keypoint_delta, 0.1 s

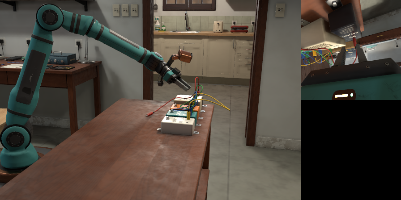R 188 361 1561, 76 55 -36, 43 0 91, 31. Camera 452, 0 26 96, 100 0 0

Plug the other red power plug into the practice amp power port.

R484483479494524522485524526
